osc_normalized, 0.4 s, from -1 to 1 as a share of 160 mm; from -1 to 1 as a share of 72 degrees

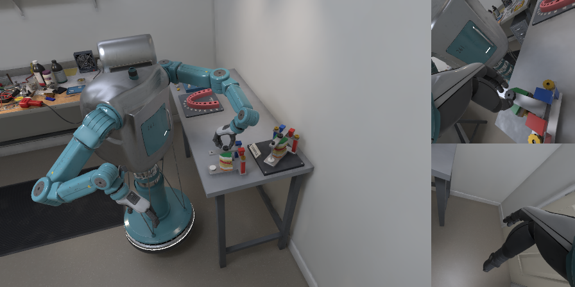R 318 -395 112, -9 0 -100, 100 0 -9, 96, tips 15 -12 123, 21 106 124, 4 106 125. L 472 48 150, 0 0 -100, 100 0 0, 26, tips 15 -27 124, 24 -69 125, 6 -68 125. Base. Camera 828 -822 963, -32 69 -65, 92 39 -4

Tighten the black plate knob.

[0.000, 0.000, 0.000, 0.000, 0.000, 0.000, -1.00, 0.000, 0.000, 0.000, 0.000, 0.000, 0.000, 0.000, 0.000, 0.000, 0.004, 0.003, 0.013, 0.003, -0.003, 0.560, 0.34, 0.000, 0.011, 0.000, 0.000, 0.005, 0.000, 0.006, -0.006, 0.000, 0.000, 0.000, 0.000]
